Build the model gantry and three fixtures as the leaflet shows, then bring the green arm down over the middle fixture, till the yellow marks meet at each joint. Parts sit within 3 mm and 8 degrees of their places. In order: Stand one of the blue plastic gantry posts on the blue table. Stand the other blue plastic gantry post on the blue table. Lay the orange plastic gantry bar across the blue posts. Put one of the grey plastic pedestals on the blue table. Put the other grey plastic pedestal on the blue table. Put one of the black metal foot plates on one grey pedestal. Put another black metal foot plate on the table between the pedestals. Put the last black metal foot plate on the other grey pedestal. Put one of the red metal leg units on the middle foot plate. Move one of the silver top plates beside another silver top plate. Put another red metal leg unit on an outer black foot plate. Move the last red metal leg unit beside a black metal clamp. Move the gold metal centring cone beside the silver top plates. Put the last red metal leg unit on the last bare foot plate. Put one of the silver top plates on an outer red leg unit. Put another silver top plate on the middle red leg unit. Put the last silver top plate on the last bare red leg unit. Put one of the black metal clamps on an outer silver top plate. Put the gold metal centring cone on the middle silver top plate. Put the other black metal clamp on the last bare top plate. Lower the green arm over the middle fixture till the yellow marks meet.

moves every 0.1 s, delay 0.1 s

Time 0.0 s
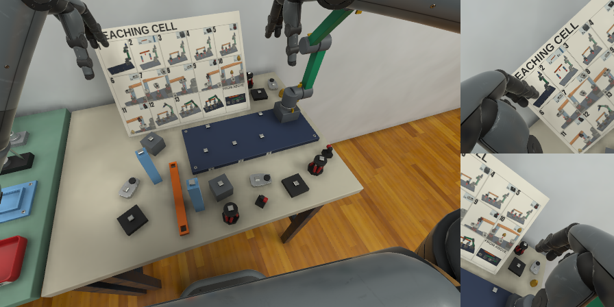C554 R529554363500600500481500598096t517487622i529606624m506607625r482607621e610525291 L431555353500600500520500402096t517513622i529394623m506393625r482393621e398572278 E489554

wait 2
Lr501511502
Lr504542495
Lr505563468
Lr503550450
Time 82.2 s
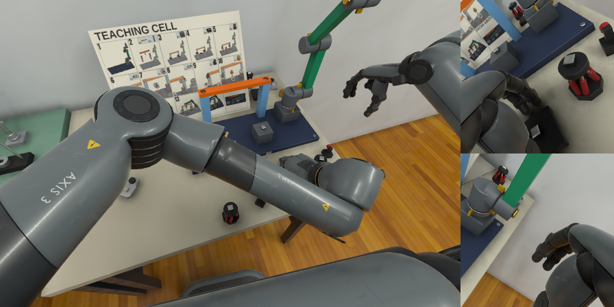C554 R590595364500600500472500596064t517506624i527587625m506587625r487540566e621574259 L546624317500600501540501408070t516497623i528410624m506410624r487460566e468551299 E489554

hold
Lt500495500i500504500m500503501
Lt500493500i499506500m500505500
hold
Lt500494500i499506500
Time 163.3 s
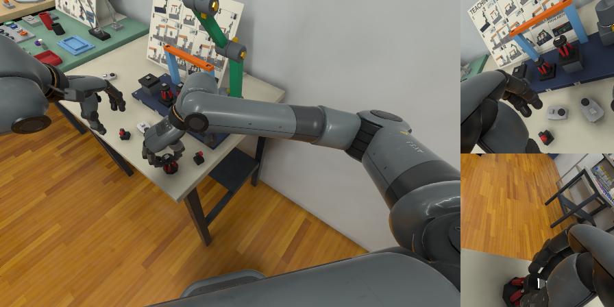C554 R459614329492599510406496466028t516524624i525567625m506569625r486543556e570575315 L427587342500600500485500401062t517493623i527414625m506414624r487460567e376524241 E489554

Rt500499500i500502500m500502500
Rt500494500i501506500m500506500r500499503
Rt500495500m500504500r500498506
Rt500497500i500503500m500501500r500497507
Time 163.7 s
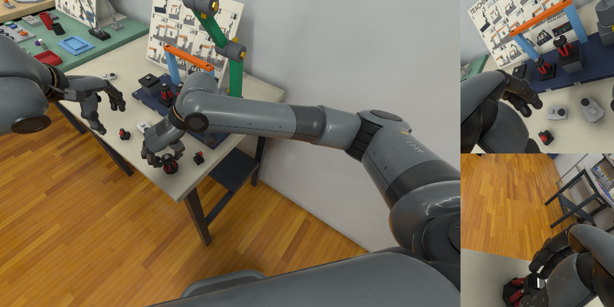C554 R458614329492599510406496466034t516522624i526571625m506573625r486542557e570575315 L427587342500600500485500401062t517493623i527414625m506414624r487460567e376524241 E489554

R500499500t500498500i500502500m500501500r500499506
R500496500t500497500i500503500m500502500r500500504
R500492500r500500503
R500488500i500502500r500500502
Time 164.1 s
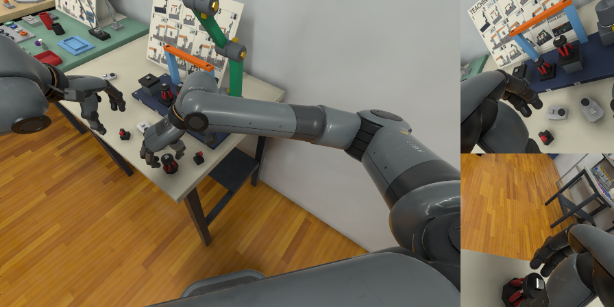C554 R458613329492599510406496466042t516517624i526575625m506576625r487540565e570575315 L427587342500600500485500401062t517493623i527414625m506414624r487460567e376524241 E489554

R502482500501501500500
R508474503500504500500
R518470507500509500500
R534475514500516500500
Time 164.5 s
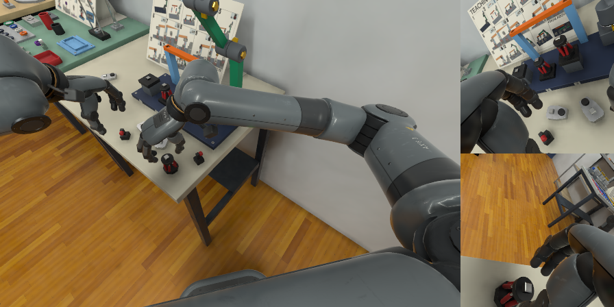C554 R460606330492599511405496469045t516516624i526577625m506577625r487540567e572572316 L427587342500600500485500401062t517493623i527414625m506414624r487460567e376524241 E489554

R549483520499522500500
R557492522498524499500
R559498523497523499500
R559502522497521499500
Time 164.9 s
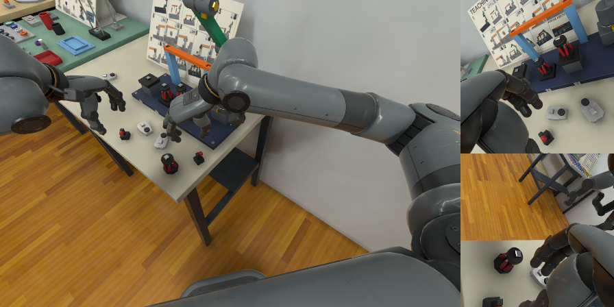C554 R479598337496599512400496498045t516516624i526577625m506577625r487540567e589568310 L427587342500600500485500401062t517493623i527414625m506414624r487460567e376524241 E489554

R560503521497520499500
R560503521497519499500
R559503524497519499500e532477469
R555501530497520500500e523478475
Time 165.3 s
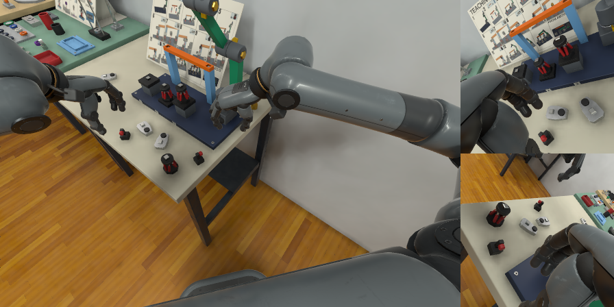C554 R505598347499600508404497529045t516516624i526577625m506577625r487540567e608562296 L427587342500600500485500401062t517493623i527414625m506414624r487460567e376524241 E489554

R549501537497522500500e514483484
R539504545496523500500
R526508552497522500500
R509515556498520500500
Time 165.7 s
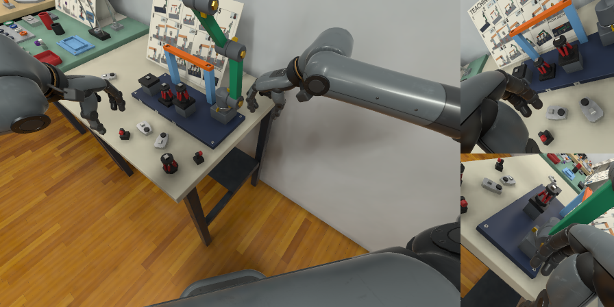C554 R526599362500600503418499558045t516516624i526577625m506577625r487540567e614555289 L427587342500600500485500401062t517493623i527414625m506414624r487460567e376523241 E489554

R494520556499518500500
R485522552500514500500
R483521544500511500500
R485516531501508500500
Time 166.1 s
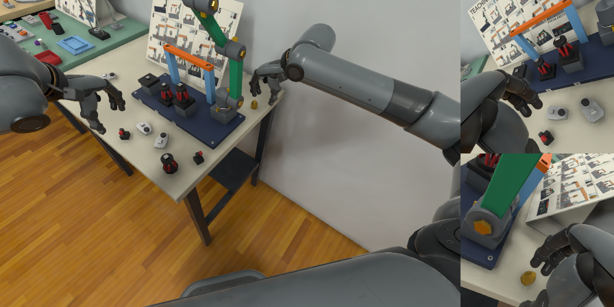C554 R527607386500600499437500577045t516516624i526577625m506577625r487540567e602564301 L427587341500600500485500401062t517493623i527414625m506414624r487460567e376523240 E489554

R489511520502505499500
R494505509
R497501502501501500500
hold
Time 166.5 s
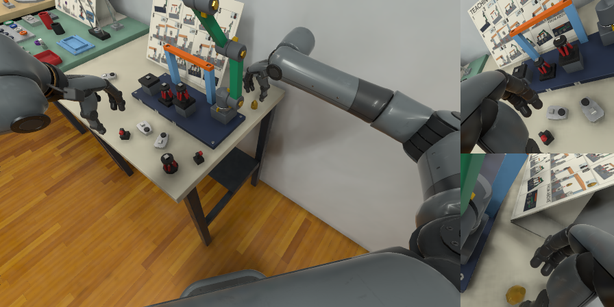C554 R523612395500600500443500582045t516516624i526577625m506577625r487540567e594568307 L427587342500600500485500401062t517493623i527414625m506414624r487460567e376523241 E489554

hold
R500508499500499500500t501502500m500499500
R500517498t501506499i500498500m500497499r500500499
R500522498500499500500t500502500m500498500r500500501
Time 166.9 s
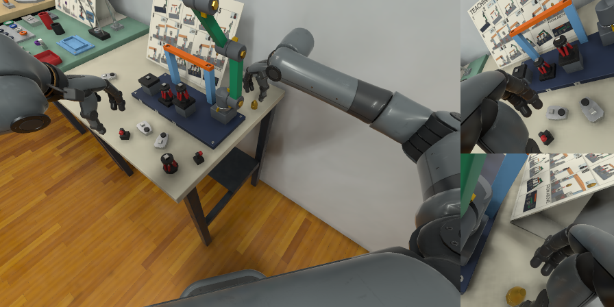C554 R522613395500600500443500582045t516516624i526577625m506577625r487540567e594569307 L427587342500600500485500401062t517493623i527414625m506414624r487460567e376523241 E489554

R500522500r500500501
R500519500
R499514499
R500507500r500500499
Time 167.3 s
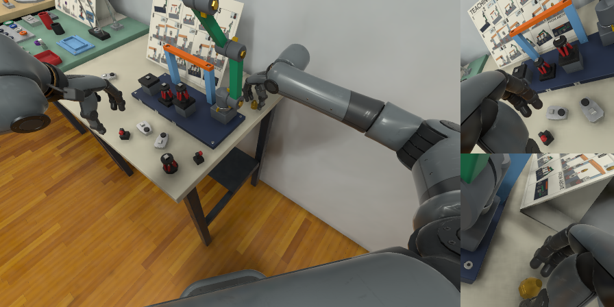C554 R522622395500600500443500582041t517518624i526575625m506575625r487540567e593573305 L427587342500600500485500401062t517493623i527414625m506414624r487460567e376523241 E489554

hold
hold
hold
Rt500506500i499495500m500494500
Rt500511500i499489500m500488500
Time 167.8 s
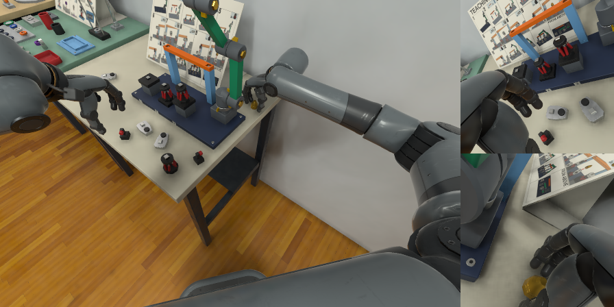C554 R522623395500600500443500582041t517518624i526575625m506575625r487540566e592573305 L427587342500600500485500401062t517493623i527414625m506414624r487460567e376523241 E489554

Rt500513500i499488500m500488500
Rt500507500i500495500m500494500
Rt500505500i500496500m500497500
Rt501507498i500497499m500496498
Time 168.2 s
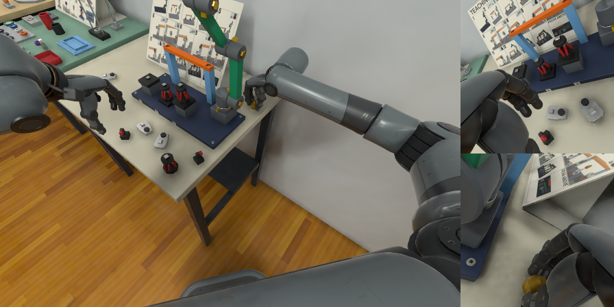C554 R522623395500600500443500582021t516526624i525564625m506563625r487540566e592573306 L427587342500600500485500401062t517493623i527414625m506414624r487460567e376523241 E489554

Rt502520493i499490497m500490495r500500498
Rt503527489i499487495m500487493r500500497
Rt502523492i499489496m500489495r500500497
Rm500488496r500500497
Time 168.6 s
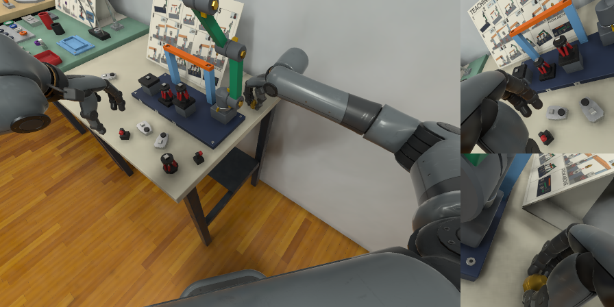C554 R522624395500600500443500582016t517530623i525562624m506562624r487540564e592573305 L427587342500600500485500401062t517493623i527414625m506414624r487460567e376523241 E489554

Rt502523492i499488496m500488495r500500497
Rt502522492m500488495r500500497
Rt502520494i499490497m500489496r500500497
R500496500t502518494i499491497m500490496
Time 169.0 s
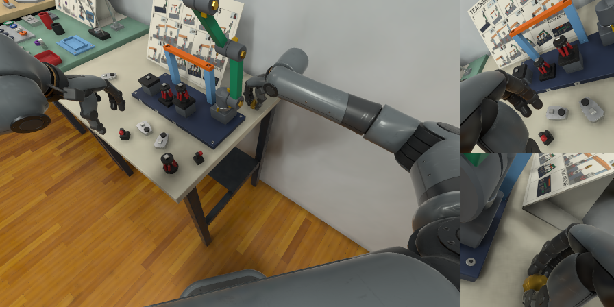C554 R522624395500600500443500582016t517530623i525562624m506561624r487540560e593573305 L427587342500600500485500401062t517493623i527414625m506414624r487460567e376523241 E489554

R500487499t502517495r500501498
R502475495t502516495i499492497m500491496r500501498
R505466488t501515496i499492498e514483496
R507462477t501514496m500492497r500501499
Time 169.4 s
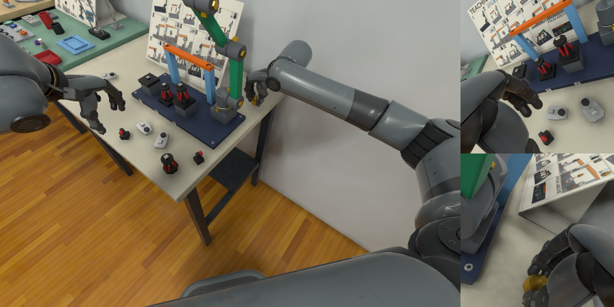C554 R523617393500600500443500582016t517529623i525562624m506562625r487541558e594571305 L427587341500600500485500401062t517493623i527414625m506414624r487460567e376523240 E489554

R511463464500499500500t501515496
R511470454500498500500t501515496i499493498r500501499
R508476448500497500500t501514497
R499483446499496500500t501513497i500494498m500493497
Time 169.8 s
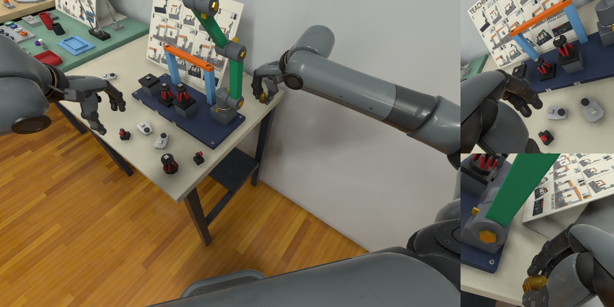C554 R527602377500600502441499581016t516529623i525562624m506562625r486542557e606564297 L427587342500600500485500401062t517493623i527414625m506414624r487460567e376524241 E489554

R486489447499495501500t501512497
R472495452499495501500t501511497i500495498m500494497
R462500459499495500500t501510498i500496499m500495498
R454505468500496500500e483518518
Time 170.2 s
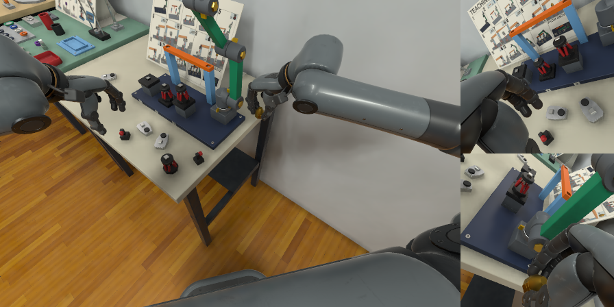C554 R519599356499600502436498577017t516528624i525562624m506561625r486542556e613559290 L427587342500600500485500401062t517493623i527414625m506414624r487460567e376524241 E489554

R449508478t501511497i500495499m500494498e472524526
R446510489500499501500
R445513499t501509498
R445517505i500495499m500495498
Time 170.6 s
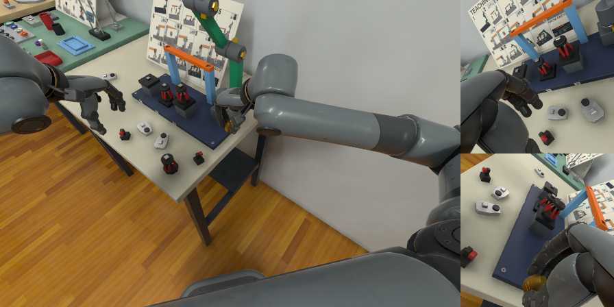C554 R497602348499600502434498575017t516529624i525562625m506562625r486542556e602569300 L427587342500600500485500401062t517493623i527414625m506414624r487460567e376524241 E489554

R446519507500502500500
R450521506501503500500t501508498i500496499
R456523503501503501500
R465522501500503501500t501507498i500497499m500496498
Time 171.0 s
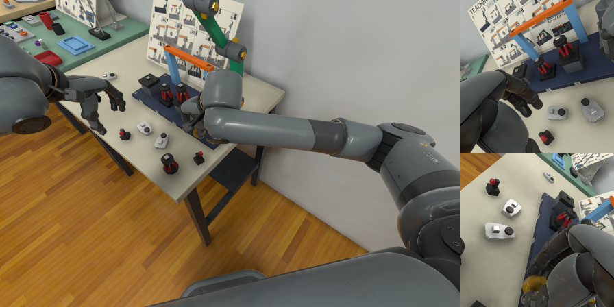C554 R475611350499600502436498577017t516528624i525562625m506562625r486542556e580578310 L427587341500600500485500401062t517493623i527414625m506414624r487460567e376524241 E489554

R476517500500503501500
R487514500r500500501
R495514500t501510497i500495498m500495498
R499513501t501514497i500494498m500493498e500503498
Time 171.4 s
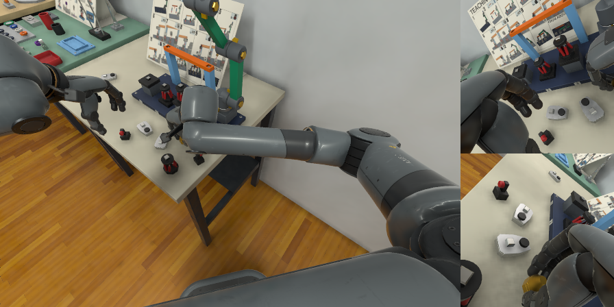C554 R465619350499600502438498579017t517528623i525562625m506562625r486542557e569583311 L428587342500600500485500401062t517493623i527414625m506414624r487460567e376524241 E489554

R501511500t501515496i499493498m500493497e501502499
R501508500t501517495i499492497m500491496r500500499e501502499
R500506500t501516495
R500504500501501500500t501514496i499493498m500492497
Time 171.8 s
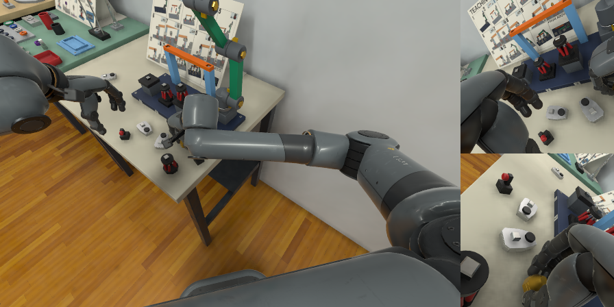C554 R465623351498600502438497579016t516529623i525562624m506561625r486542557e569584310 L427587341500600500485500401062t517493623i527414625m506414624r487460567e376524241 E489554

R500503500
R501502500500500500500
hold
hold
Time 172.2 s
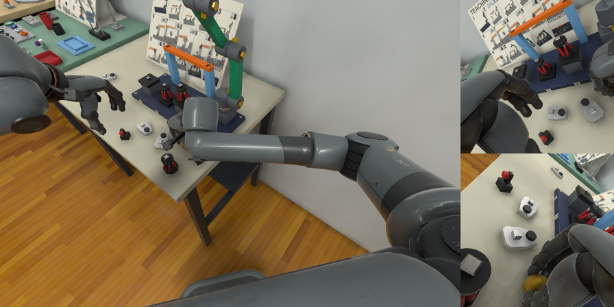C554 R465624351498600503439497579016t516529623i525562624m506562625r486542556e569585310 L427587342500600500485500401062t517493623i527414625m506414624r487460567e376524241 E489554

R500501500t501510498i500495499m500494498
R500500500t500503499i500498499m500498499
Rt500499500i500501500m500501500
Rt500499500i500501500
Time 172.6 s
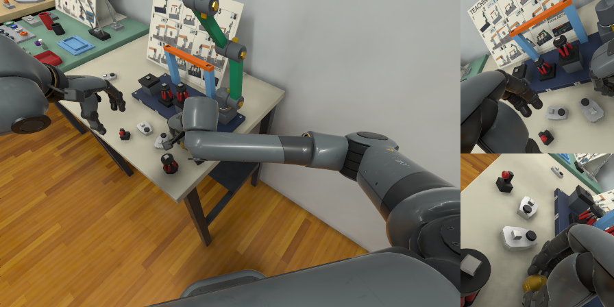C554 R465624351498600502439497579018t516528623i525563625m506562625r486542556e569585310 L427587342500600500485500401062t517493623i527414625m506414624r487460567e376524241 E489554

Rt500498500i500502500m500502500
Rt500498500i500502500m500502500
Rt500494500i501506500m500507500r500499502
Rt500493500m500508499r500499505
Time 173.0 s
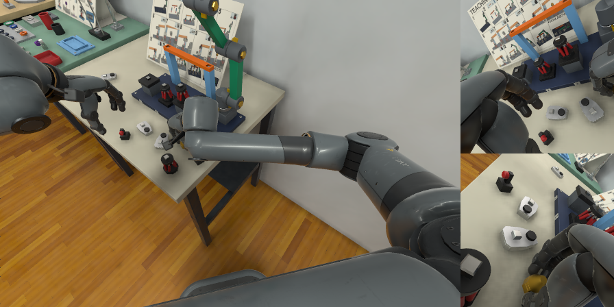C554 R465624351498600502439497579022t516527623i525566625m506565625r486542556e569585310 L427587342500600500485500401062t517493623i527414625m506414624r487460567e376524241 E489554

Rt501493500m500505499r500499505
Rt501495500r500499506
R500497500t501491500i501506500m500505500r500499505
R500494500t500491500r500499504
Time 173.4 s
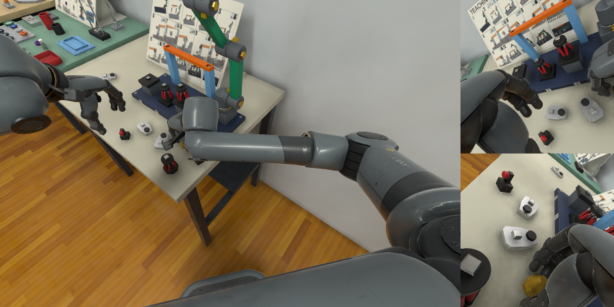C554 R465624351498600502439497579035t517519623i526571625m506571624r487541563e569585310 L427587342500600500485500401062t517493623i527414625m506414624r487460567e376524241 E489554

R500488500t500497500
R500482500t500503500r500500501
R500470500r500500501
R501460500
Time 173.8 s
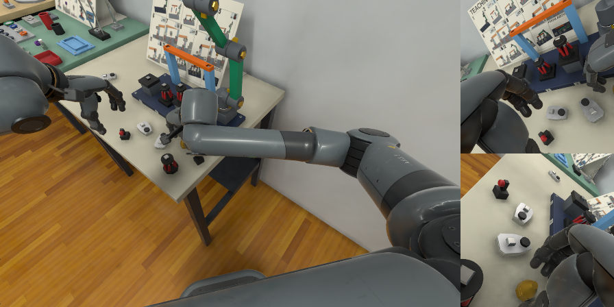C554 R465617351498600503439497579044t517515623i526576625m506576624r487540566e569583311 L427587342500600500485500401062t517493623i527414625m506414624r487460567e376523241 E489554

R500457499e498481511
R500460499
R500469500
R500478500
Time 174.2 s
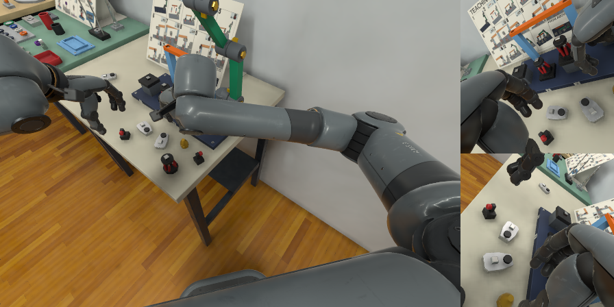C554 R465600351498600503439497579043t517517623i526576625m506576624r487540567e568576315 L427587342500600500485500401062t517493623i527414625m506414624r487460567e376524241 E489554

R500489500
hold
R500500500
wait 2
B500500505
B500500513
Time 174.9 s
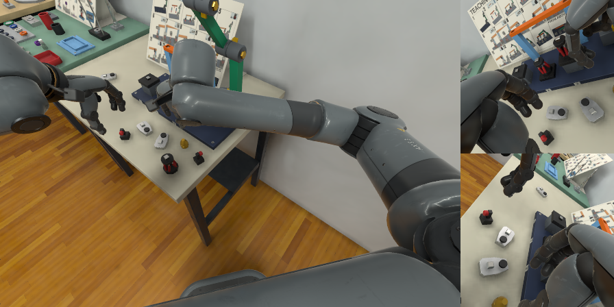C554 R465596351498600503439497579043t517517623i526576625m506576624r487540567e567574316 L427587342500600500485500401062t517493623i527414625m506414624r487460567e376524241 E489554

B500500523
L499500499 B500500532
R498500499 B500500540
L499500499 B500500548
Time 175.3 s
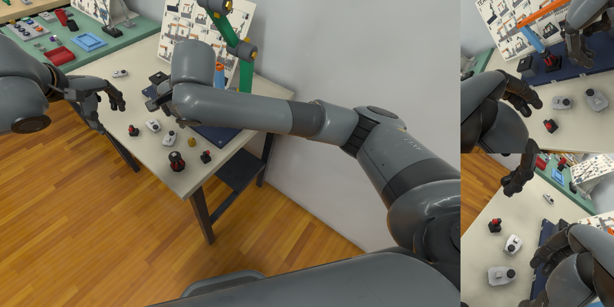C554 R465596351498600503439497579043t517517623i526576625m506576624r487540567e567574316 L427587341500600500485500401062t517493623i527414625m506414624r487460567e376523240 E489554

B500500555
B500500561
L499500499 B500500567
B500500572
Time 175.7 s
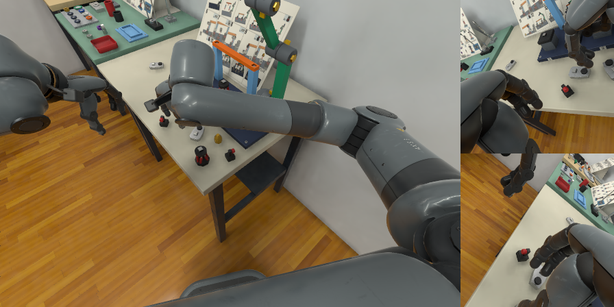C554 R465596350498600502439497579043t517517623i526576625m506576624r487540567e567574316 L427587341500600500485500401062t517493623i527414625m506414624r487460567e376523240 E489554

B500500576
R499499500 B500500579
B500500582
B500500583
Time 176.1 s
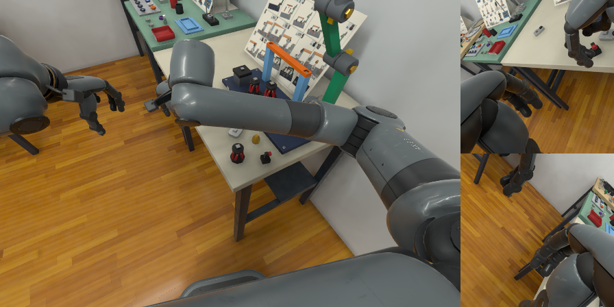C554 R465596350498600502439497579043t517517623i526576625m506576624r487540567e567574316 L427587341500600500485500401062t517493623i527414625m506414624r487460567e376523240 E489554

R500500499 B500500583
B500500582
L500499500 B500500580
B500500577
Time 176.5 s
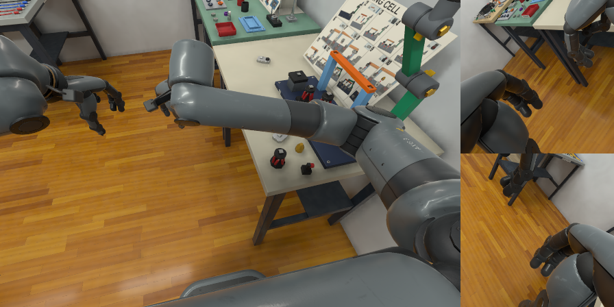C554 R465596350498600502439497579043t517517623i526576625m506576624r487540567e567574317 L427587341500600500485500401062t517493623i527414625m506414624r487460567e376523240 E489554

B501500573
B501500568
L501500500 B500500561
R501500500 B500500554
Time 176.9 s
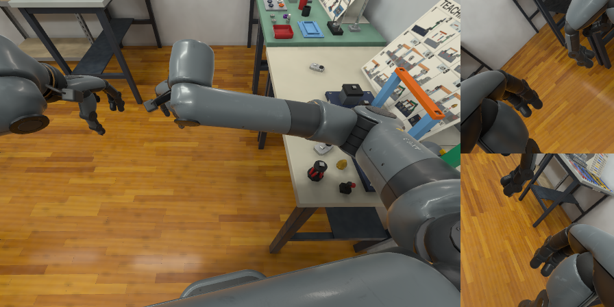C554 R465596350498600503439497579043t517517623i526576625m506576624r487540567e567574317 L427587341500600500485500401062t517493623i527414625m506414624r487460567e376523240 E489554

B500500547
B500500540
R501500501 L501500501 B500500532
B500500523
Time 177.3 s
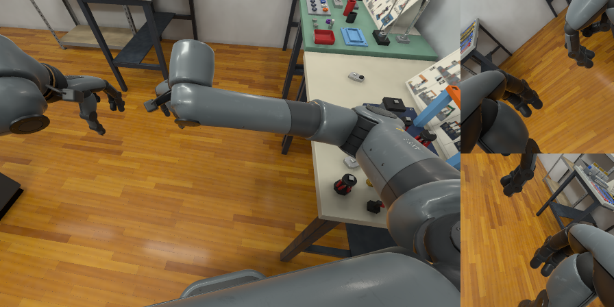C554 R465596350498600503439497579043t517517623i526576625m506576624r487540567e567574317 L427587341500600500485500401062t517493623i527414625m506414624r487460567e376523240 E489554

B500500513
R502500500 L502500500
B504500500
B511500500
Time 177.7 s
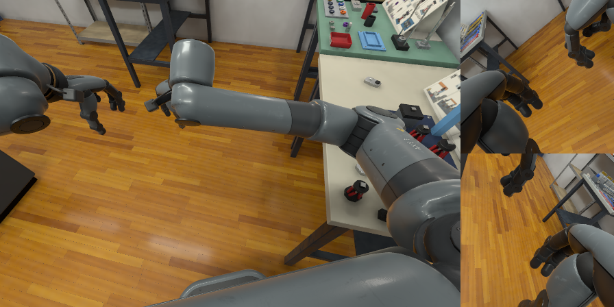C554 R465596351498600503439497579043t517517623i526576625m506576624r487540567e567574317 L427587341500600500485500401062t517493623i527414625m506414624r487460567e376524241 E489554

B519500500
B525500500
L499501502 B532500500
L500500501 B539500501
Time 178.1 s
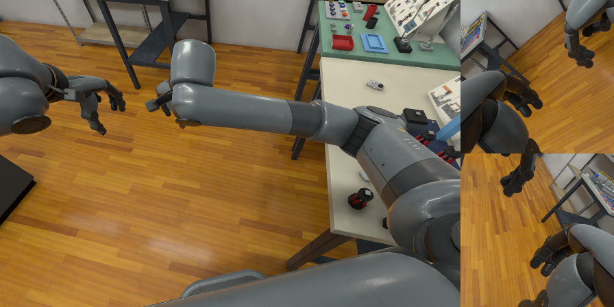C554 R465596351498600503439497579043t517517623i526576625m506576624r487540567e567574317 L428587341500600500485500401062t517493623i527414625m506414624r487460567e376524241 E489554

B545500501
B551500501
B556500500
B560500500
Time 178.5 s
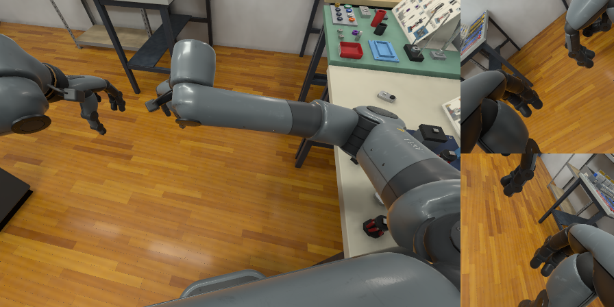C554 R465596351498600503439497579043t517517623i526576625m506576624r487540567e567574317 L427587342500600500485500401062t517493623i527414625m506414624r487460567e376524241 E489554

B563500500
B567500500
B570500500
B572500500
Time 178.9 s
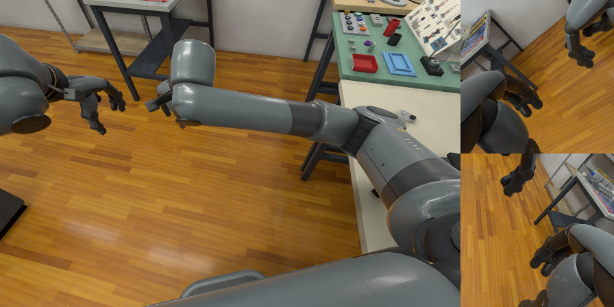C554 R465596351498600503439497579043t517517623i526576625m506576624r487540567e567574317 L427587342500600500485500401062t517493623i527414625m506414624r487460567e376524241 E489554

B572500501
B572500501
B572500500
B570500500
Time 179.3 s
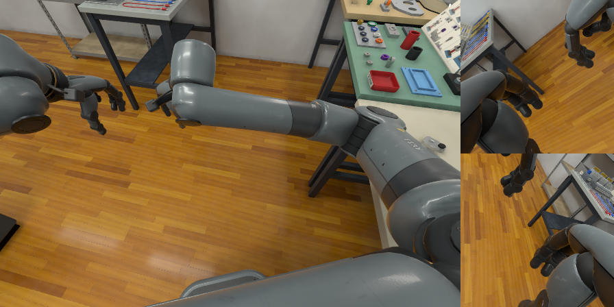C554 R465596351498600503439497579043t517517623i526576625m506576624r487540567e567574316 L427587342500600500485500401062t517493623i527414625m506414624r487460567e376524241 E489554

B568500500
B566500500
B562500500
B558500501
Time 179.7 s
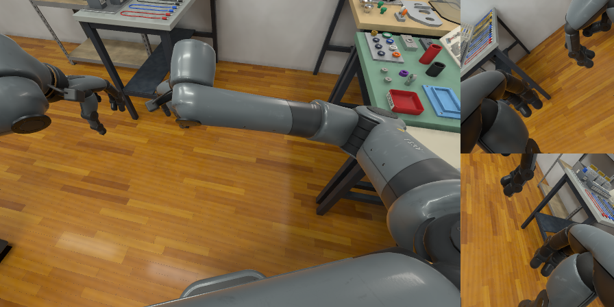C554 R465596351498600502439497579043t517517623i526576625m506576624r487540567e567574316 L427587341500600500485500401062t517493623i527414625m506414624r487460567e376524240 E489554

B553500501
B548500500
B542500500
B536500500
